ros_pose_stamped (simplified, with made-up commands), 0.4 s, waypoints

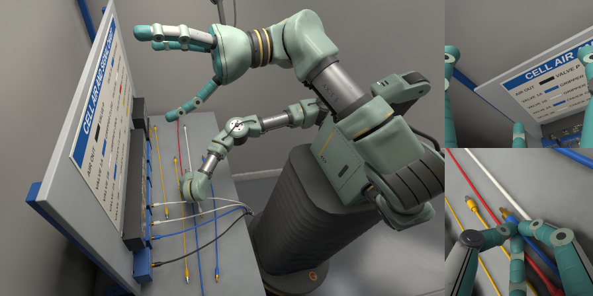R 604 -188 865, 5 -70 -71, -5 71 -70, 4, tips 0 -12 147, 11 1 146, -8 2 147. L 653 44 1536, 98 0 -17, 0 -100 0, 142, tips 0 82 147, 71 -41 147, -71 -41 147. Base. Camera 639 403 1732, -19 -65 -74, -98 20 8
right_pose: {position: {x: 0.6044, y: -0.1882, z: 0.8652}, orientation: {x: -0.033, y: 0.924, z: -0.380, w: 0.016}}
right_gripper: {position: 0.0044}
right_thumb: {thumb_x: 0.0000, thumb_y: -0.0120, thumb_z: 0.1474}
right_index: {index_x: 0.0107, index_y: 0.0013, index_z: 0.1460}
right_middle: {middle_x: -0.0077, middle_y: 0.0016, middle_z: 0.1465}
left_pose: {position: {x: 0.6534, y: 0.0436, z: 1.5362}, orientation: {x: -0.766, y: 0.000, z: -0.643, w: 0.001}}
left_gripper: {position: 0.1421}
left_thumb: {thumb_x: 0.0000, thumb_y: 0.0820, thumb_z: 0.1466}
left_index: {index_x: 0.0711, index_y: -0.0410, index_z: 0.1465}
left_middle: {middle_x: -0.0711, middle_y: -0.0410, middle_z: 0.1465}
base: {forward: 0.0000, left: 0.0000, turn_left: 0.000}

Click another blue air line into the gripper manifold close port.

right_pose: {position: {x: 0.6038, y: -0.1903, z: 0.8729}, orientation: {x: -0.033, y: 0.926, z: -0.376, w: 0.013}}
right_gripper: {position: 0.0000}
right_thumb: {thumb_x: 0.0000, thumb_y: -0.0038, thumb_z: 0.1441}
right_index: {index_x: 0.0018, index_y: 0.0008, index_z: 0.1425}
right_middle: {middle_x: -0.0005, middle_y: 0.0001, middle_z: 0.1430}
left_pose: {position: {x: 0.6554, y: 0.0424, z: 1.5354}, orientation: {x: -0.766, y: 0.001, z: -0.643, w: 0.001}}
